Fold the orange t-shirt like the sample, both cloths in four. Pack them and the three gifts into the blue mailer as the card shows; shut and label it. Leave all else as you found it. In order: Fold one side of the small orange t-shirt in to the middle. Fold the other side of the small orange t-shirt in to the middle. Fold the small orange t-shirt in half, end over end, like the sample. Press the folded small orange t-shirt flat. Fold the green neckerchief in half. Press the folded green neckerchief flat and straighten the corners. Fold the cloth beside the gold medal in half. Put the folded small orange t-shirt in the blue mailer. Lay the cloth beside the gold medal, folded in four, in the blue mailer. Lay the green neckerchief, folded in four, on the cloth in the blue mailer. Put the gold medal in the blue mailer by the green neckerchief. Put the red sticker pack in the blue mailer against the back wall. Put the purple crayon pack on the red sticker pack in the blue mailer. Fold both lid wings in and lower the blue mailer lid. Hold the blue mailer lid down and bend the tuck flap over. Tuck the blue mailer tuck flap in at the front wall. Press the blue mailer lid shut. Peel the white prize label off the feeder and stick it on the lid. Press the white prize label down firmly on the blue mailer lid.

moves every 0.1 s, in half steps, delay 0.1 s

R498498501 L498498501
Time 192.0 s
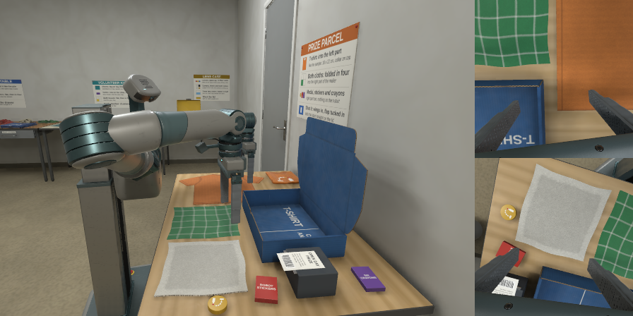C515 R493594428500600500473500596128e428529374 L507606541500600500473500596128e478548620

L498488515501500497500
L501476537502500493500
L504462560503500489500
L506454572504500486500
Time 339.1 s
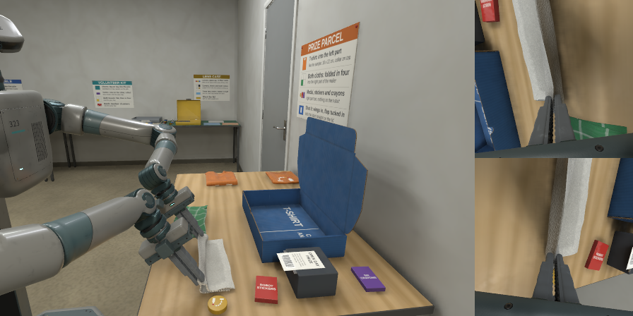C515 R474631397555583509582444512004e408560313 L465631452555583508418556488005e415557529

R465516496502500487500 L466518498502500487500
R470514497501500489500 L468514497503500489500
R478510496500500492500 L479510500
hold
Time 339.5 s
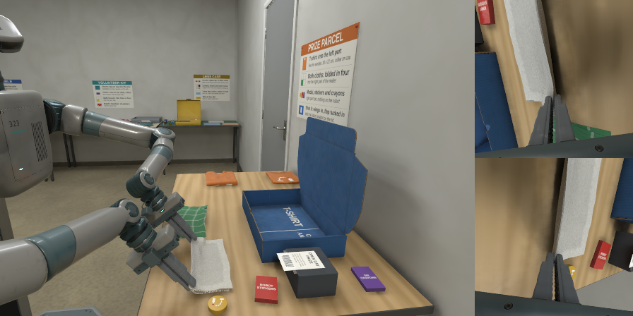C515 R468634396560579509578439512004e404563310 L460634451561579509422561489005e414561528

L497500503
R498498501
hold
hold
R498496501500500500510 L497496503499498498510
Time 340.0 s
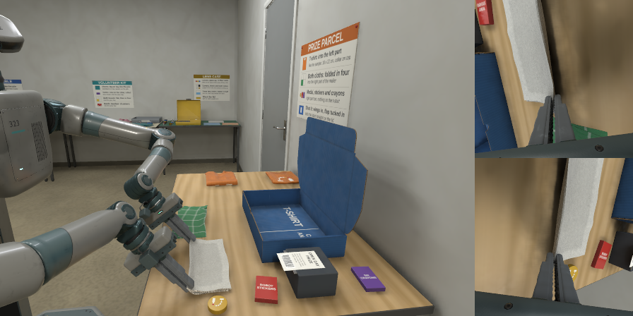C515 R468634396561579509578439512007e404564310 L460634451561579509422561489005e414561528

R498494501500500500517 L499494503499498498517
L498494501
R494492502500500500508 L496492499500500500508
R479488498e498492494 L478488496
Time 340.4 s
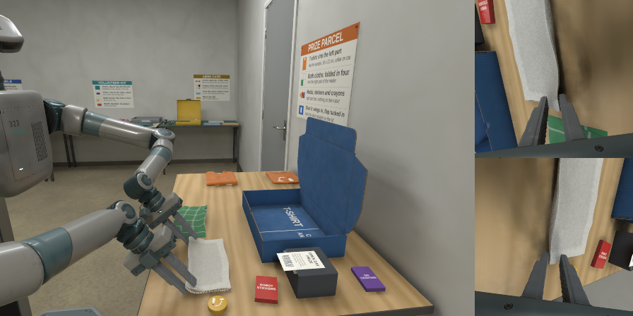C515 R468633396560579509578439512029e404563310 L460633451561579510422562488030e414561528

R459480496500500500505e492488488 L458482494500500500505
R448476493499500503500 L448478493499500504500
R446472494499500509500 L446474494499500509500
R450472495497500518500 L450472495497500518500
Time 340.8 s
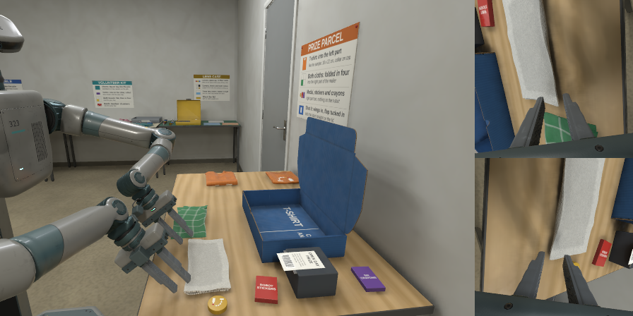C515 R460630394558581509580441512034e402561307 L452630450558581509420559488035e415560527

R457472497497500524500 L455472495495500525500
R461472497496500528500 L463472497496500528500
R468472497496500528500 L467472496496500528500
R474472498496500526500 L474474498496500526500
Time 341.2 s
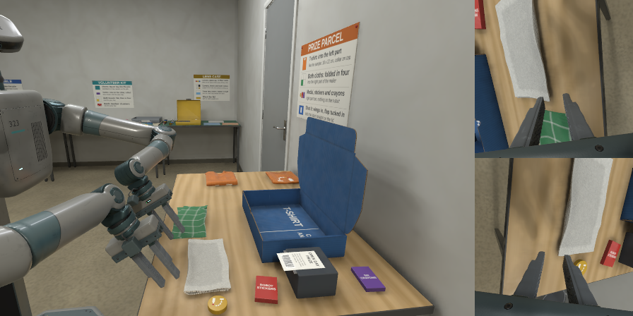C515 R454625394545589507588454513034e404556307 L446625449545589507412546487035e415557529

R481474500495500523500 L480476498496500522500
R487482500497500516500 L489482499497500516500
R494490502
hold
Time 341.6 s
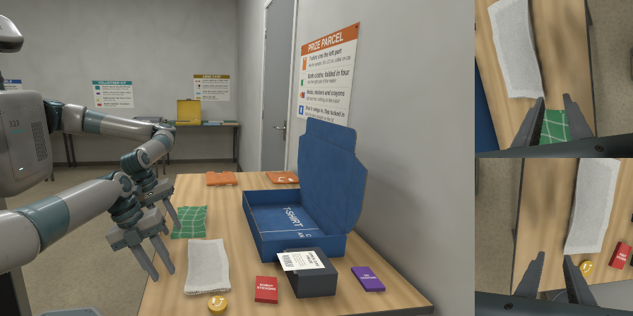C515 R452623394537593506592462514034e406553308 L444623449537593506408537486035e415554530

hold
hold
R490488501497496503504 L492482513502508506506
R483478499495490506508 L487468525504518511512
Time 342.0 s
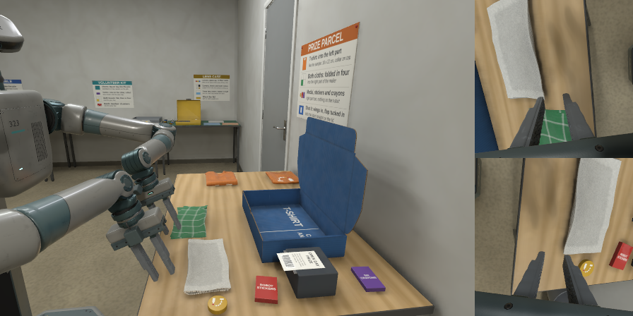C515 R452623393537593506592463514038e406553308 L444623449536593505408537487041e415554530

R477470499494484508500 L482452537505524515500
R475468500493482511505 L478448544505528517507
R473466500493480511500 L476448550506528519500
R472466498492478513505 L475452554506530519506
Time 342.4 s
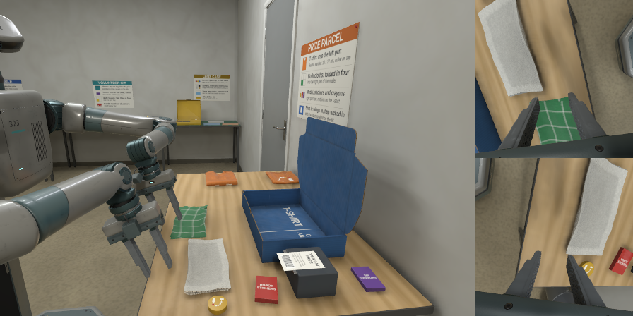C515 R448617393530595506592469526052e406549308 L440614457527596503404527505060e414546538

R470464499492478513500 L475462560507532521500
R470466499492478513506 L473470567506534519500
R468466499492476513500 L471482576505534515500
R470470497490476514500e509474503 L474486584504532511500
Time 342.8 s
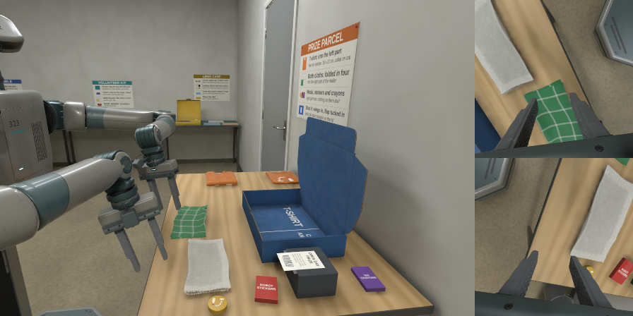C515 R443611393522597505589478540058e407545307 L436609468517598502404516524060e410541549

R470472499491474511500e511472507 L472490591502532508500
R470474499493474511500e508474506 L471492595502534508500
R471476501495472510500e506480505 L469494602502536508500
R471474501494470508500e502488499 L469494608502536508500
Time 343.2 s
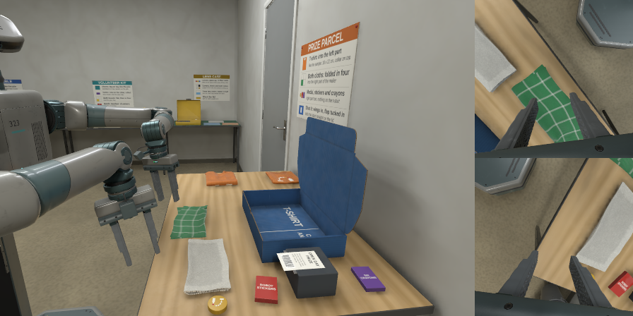C515 R439608392516599503584485553058e408540308 L432608482514599500410512541060e401539564

R473476500496470508500e503486503 L467494615502534508500
R473478500496468508500e502488499 L466494620502534508500
R473478500496470508500 L465496624502534506500
R475478501496470508500 L467494628504536505500e400488588
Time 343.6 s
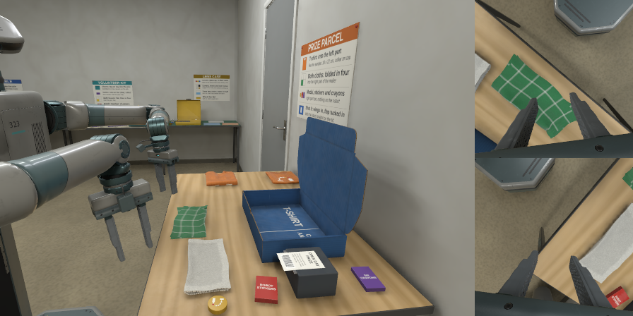C515 R434604392511599503573490567058e408538307 L427607502510600499420509559060e387537581

R475480501495470506500 L465496630504534505500e397482580
R475482501495472506500 L466496632504534507500
R475486501495472506500 L466498634502532508500
R477486501498472507500 L466496634502532508500
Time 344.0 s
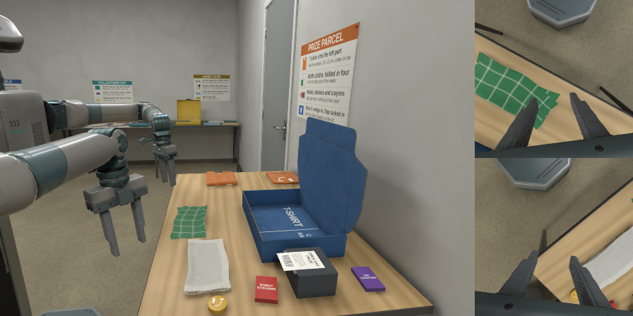C515 R430601392507600502559494580058e408536308 L421607527506600499435505576060e368534595

R479488500498474507500 L466496634502530506500
R481490500498474507500 L466498632504530505500
R481490500495476506500 L467498630504528505500
R484492501497476505500 L468498627504528505500
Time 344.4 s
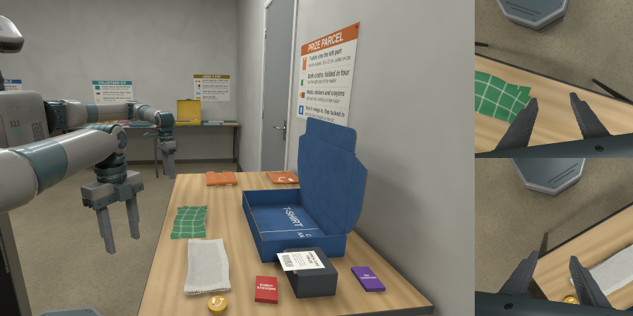C515 R427600392503600502548497588058e409535308 L416607547503600499447502585060e349534603

R485494500497478505500 L471498622504526505500e420490525
R485496500497480505500 L473498613503524503500
R489498499 L480498577
L489498539501508502500
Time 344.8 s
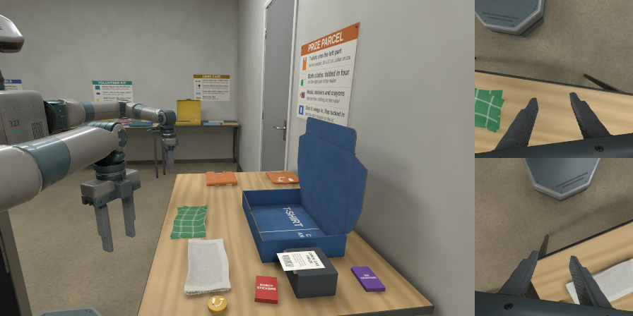C515 R425599393500600500537500593058e410535309 L411607567500600500459501591060e336533607

hold
hold
L499496498502500499500
hold
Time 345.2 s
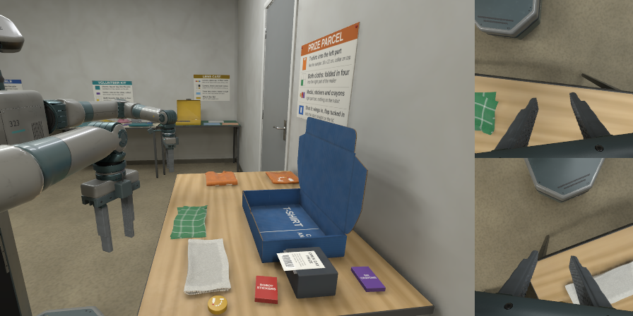C515 R425599393500600500537500593058e410535309 L411607568500600500460500592060e336533607

hold
hold
hold
R499500496 L501498496
hold
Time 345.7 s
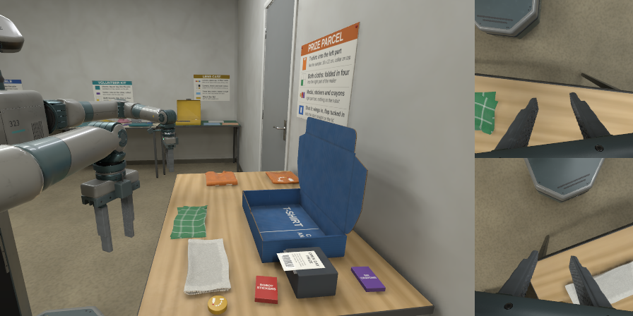C515 R425599393500600500537500593058e410535309 L411606568500600500460500592060e336533607

R499500496
hold
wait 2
B502500500
B509501500
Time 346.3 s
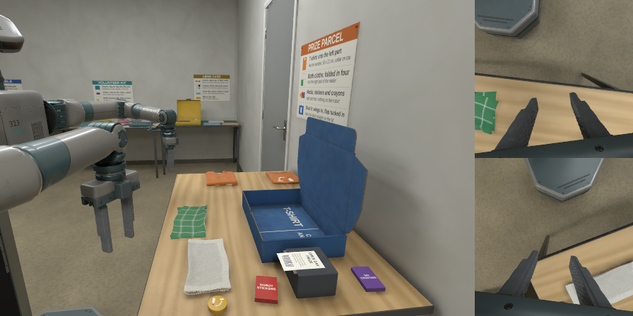C515 R425599392500600500537500593058e410535309 L412606568500600500460500592060e336533607

B519503500
B529504499
B538505499
B545507499
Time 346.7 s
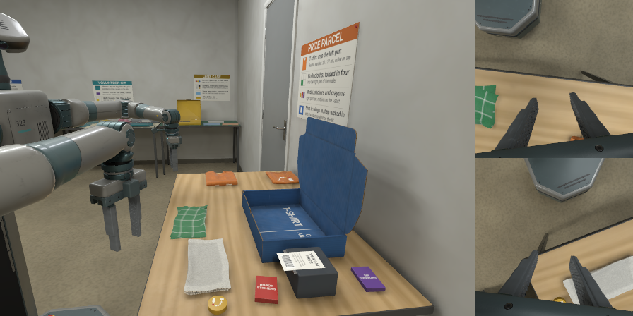C515 R434599395500600500537500593058e421535312 L420606570500600500460500592060e348533610

B551508499
B555508499
B557508500
B558508499
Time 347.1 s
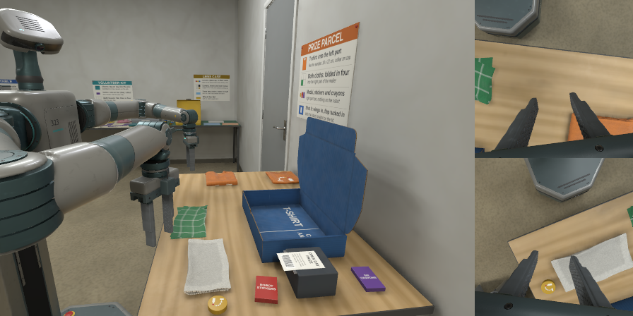C515 R455599401500600500537500593058e442535319 L442607576500600500460500592060e370533617

B557508499
B553508499
B548507499
B542506499
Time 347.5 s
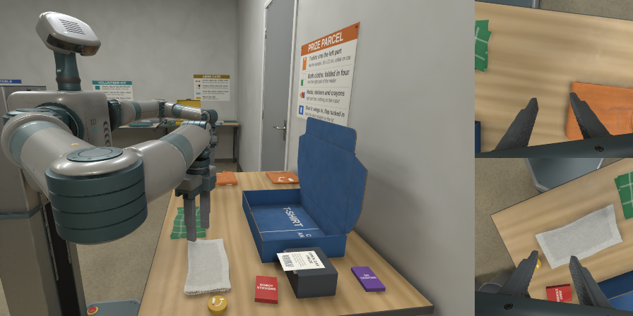C515 R481599408500600500538500593058e464535325 L468607583500600500461500592060e392533623

B535505500
B525504500
B515502500
B506501500
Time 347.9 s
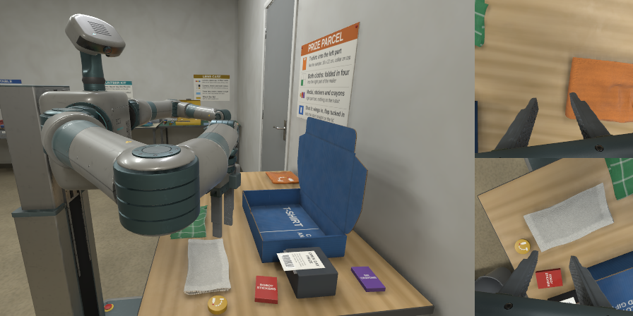C515 R491599411500600500538500593058e475535328 L479607587500600500461500592060e404533627

hold
hold
hold
hold
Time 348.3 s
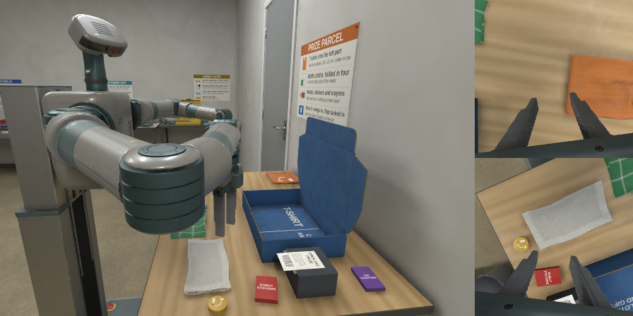C515 R491599411500600500538500593058e475535328 L479606587500600500461500592060e404533627

hold
hold
hold
L493512517500506500500
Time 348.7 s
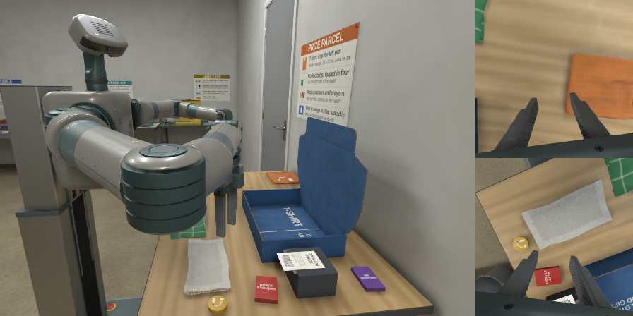C515 R492599411500600500538500593058e475535328 L479607587500600500461500592060e404533627

L489528537502512499500
L485546553503520501500
L484556555503522501500
L484564551504524501500
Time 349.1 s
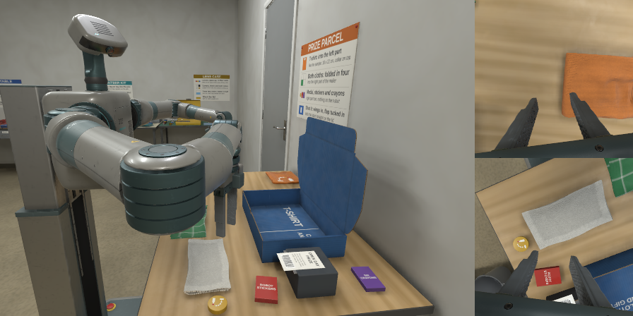C515 R492599411500600500538500593058e475535328 L477613594499600501469499595060e400534627

L486568542504526501500
L489570531504524501500
L490570522504520501500
L493568513504512499500
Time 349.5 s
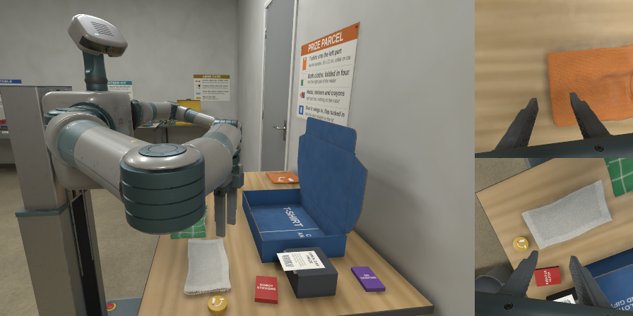C515 R492599411500600500538500593058e475535328 L476624600499600503482497598060e399537627

L495562506504506499500
L496548501
L498530501
L497520499
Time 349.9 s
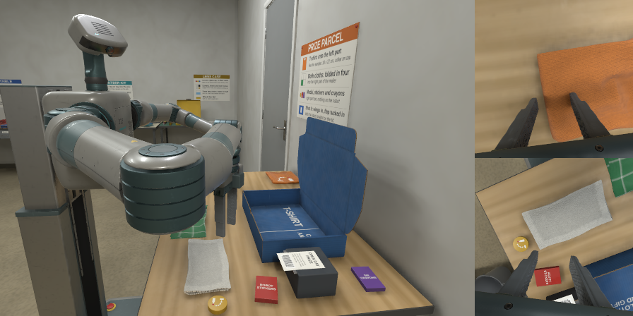C515 R492599411500600500538500593058e475535328 L475635601499600505486495599060e400540627

L499514498
L499514498
L499514498
hold
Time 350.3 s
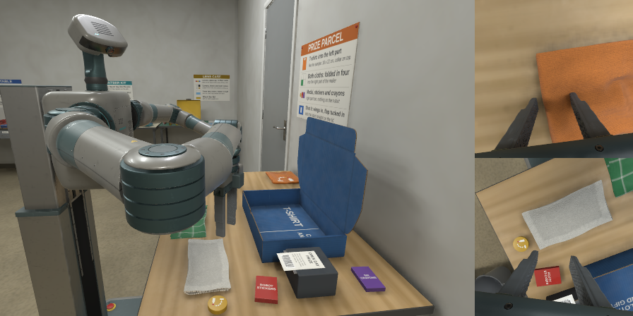C515 R492599411500600500538500593058e475535328 L475637601499600505486495599060e401541627

hold
L497502499500500500500
hold
hold
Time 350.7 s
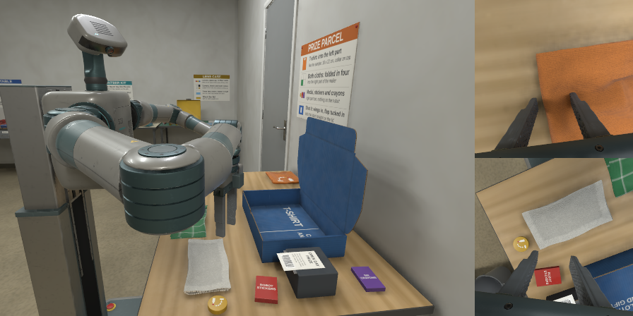C515 R492599411500600500538500593058e475535328 L475638601499600506486494599060e401541627

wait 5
L497502503500500500497
L497502505
L496502508500500500491
L496502508500500500488
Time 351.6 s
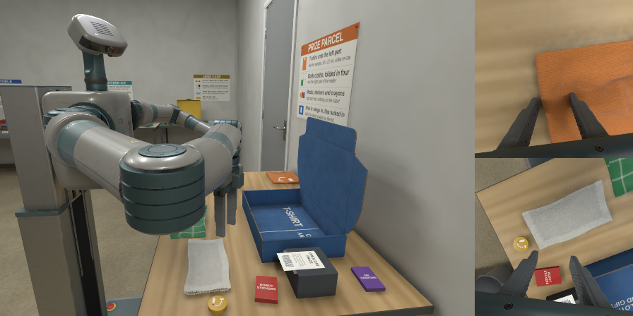C515 R492599411500600500538500593058e475535328 L475638602499600506485494599045e401541627

L496502508
L496502508503500501492
L496502508
L496502508503500501494
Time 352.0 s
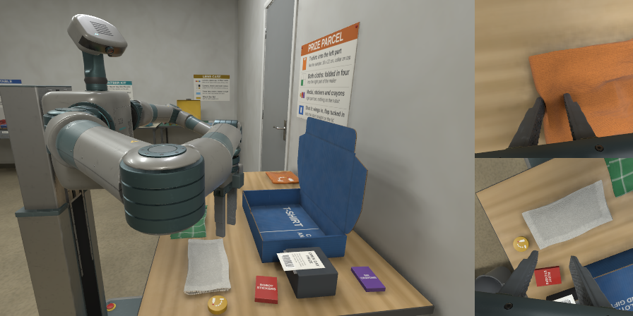C515 R492599411500600500538500593058e475535328 L475637604499600508486492599032e401541627

L497502509
L496502508500500500494
L497502509
L496502508502500499493
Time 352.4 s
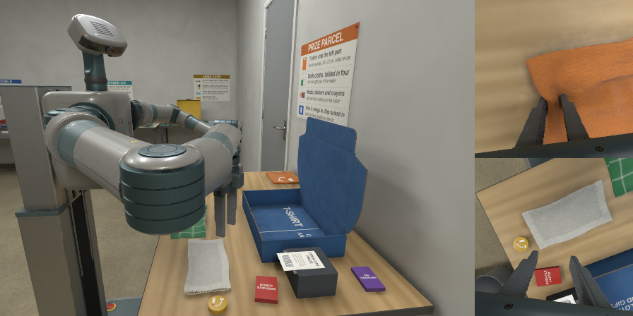C515 R492599411500600500538500593058e475535328 L475637605499600508486492599026e400541627

L495502510503500501500
L497502509503500501493
L497502509
L497502509
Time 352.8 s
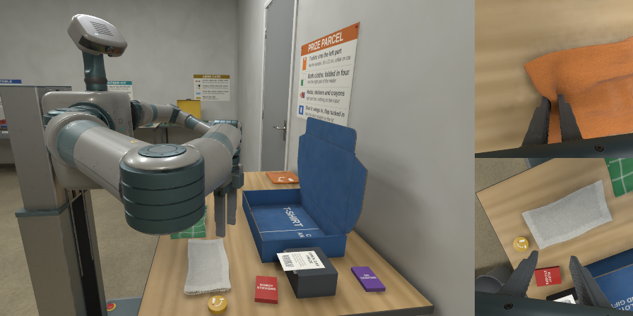C515 R492599411500600500538500593058e475535328 L475637606499600510486490599016e400541627

L496502508502500499500
hold
L497502503502500499496
L496502501501500502505
